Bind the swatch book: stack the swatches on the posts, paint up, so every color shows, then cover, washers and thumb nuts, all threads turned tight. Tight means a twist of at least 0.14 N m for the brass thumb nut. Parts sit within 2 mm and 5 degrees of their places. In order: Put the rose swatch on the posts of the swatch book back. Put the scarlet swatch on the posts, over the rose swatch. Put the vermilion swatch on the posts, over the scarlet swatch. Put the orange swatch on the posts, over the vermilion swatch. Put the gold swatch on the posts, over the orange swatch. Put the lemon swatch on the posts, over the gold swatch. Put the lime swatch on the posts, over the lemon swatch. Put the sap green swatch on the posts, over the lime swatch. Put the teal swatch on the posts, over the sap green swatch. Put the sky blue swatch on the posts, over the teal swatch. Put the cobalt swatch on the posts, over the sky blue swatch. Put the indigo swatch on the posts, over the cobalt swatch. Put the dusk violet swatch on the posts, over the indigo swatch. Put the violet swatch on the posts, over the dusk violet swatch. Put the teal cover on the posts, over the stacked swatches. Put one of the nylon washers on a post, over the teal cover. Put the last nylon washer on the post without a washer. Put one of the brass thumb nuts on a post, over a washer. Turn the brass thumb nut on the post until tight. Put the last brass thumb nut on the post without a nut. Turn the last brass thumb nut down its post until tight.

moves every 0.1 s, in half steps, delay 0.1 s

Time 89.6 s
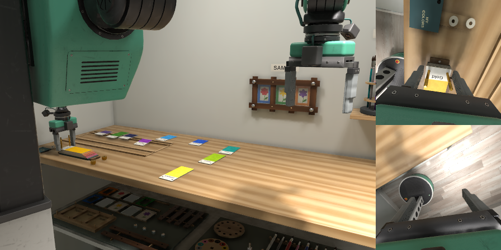C512 R558528412499600500566501424110e529418342 L359600589501600500553500585068e314467562

L498492498
L498470498
L502442498e474476466
L511414494500496500500e466470451
L527402490500492500500e468470450
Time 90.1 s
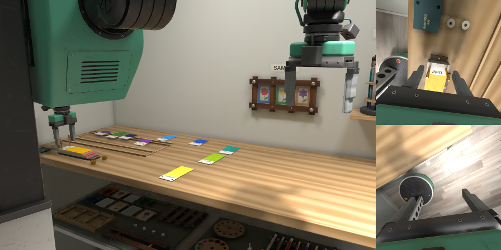C512 R558528412499600500566501424110e529418342 L359591589500600500552500585068e312464558

L566434482500480500500e492496489
L605480474500468500500e522528535
L627504470500464500500e540550561
L627510470498464500500
L625508471500462498500
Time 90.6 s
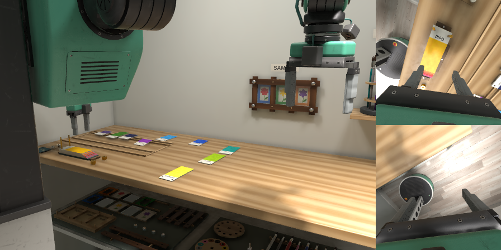C512 R559528412499600500566501424110e529418342 L383581583500600500530500595068e312467559

L622508465500462498500
L621508461500462498500
L621510459500462500500
L618510453500462500500
L615510446500462498500
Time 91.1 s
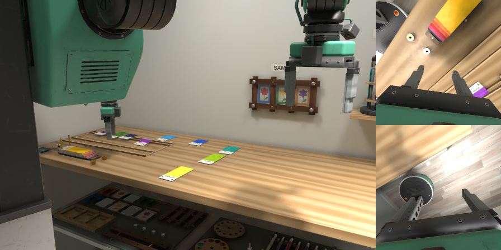C512 R558528412499600500566501424110e529418342 L416584573500600500495499600068e333482578

L610508437500460498500e604554547
L604508425498460498500
L597508418500460498500
L589510411500460500500
L584510402500462500500e617564508
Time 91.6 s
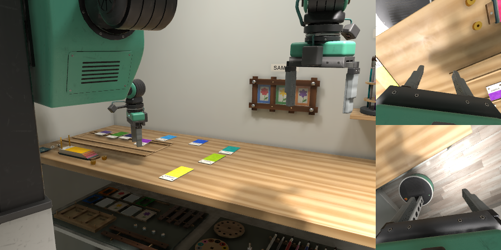C512 R559528412499600500566501424110e529418342 L444587554500600501459499591068e362498589

L577508397498462498500e613560499
L571508396498462498500
L567510395500464500500
L562510393500466500500
L559508400500468498500e599560458
